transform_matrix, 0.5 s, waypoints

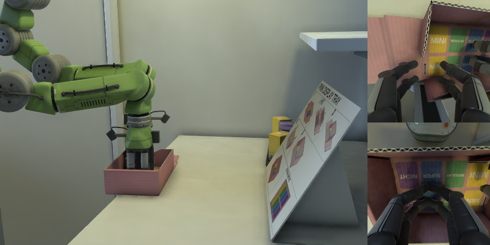R 504 -11 16, 1 1 -100, -8 100 1, 0, tips 18 -5 145, 18 4 145, -18 3 145, -18 -6 145. L 455 116 33, 1 -20 -98, 7 -98 20, 44, tips 19 30 147, 18 -30 147, -18 -30 147, -18 29 147. Base. Camera 868 -1043 405, -23 95 -21, 97 23 -2
right matrix: -0.997 -0.075 0.007 0.504 -0.075 0.997 0.008 -0.011 -0.007 0.007 -1.000 0.016; gripper: 0.000; thumb: 0.018 -0.005 0.145; index: 0.018 0.004 0.145; middle: -0.018 0.003 0.145; ring: -0.018 -0.006 0.145
left matrix: 0.997 0.073 0.015 0.455 0.075 -0.976 -0.204 0.116 -0.001 0.204 -0.979 0.033; gripper: 0.044; thumb: 0.019 0.030 0.147; index: 0.018 -0.030 0.147; middle: -0.018 -0.030 0.147; ring: -0.018 0.029 0.147
base: 0.000 0.000 0.000

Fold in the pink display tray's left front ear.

right matrix: -0.997 -0.075 0.004 0.503 -0.075 0.997 0.002 -0.014 -0.004 0.002 -1.000 0.007; gripper: 0.001; thumb: 0.018 0.024 0.126; index: 0.018 -0.037 0.112; middle: -0.018 -0.038 0.112; ring: -0.018 0.034 0.114
left matrix: 0.996 0.086 -0.039 0.448 0.076 -0.974 -0.211 0.172 -0.056 0.208 -0.977 0.032; gripper: 0.045; ring: -0.018 0.031 0.147
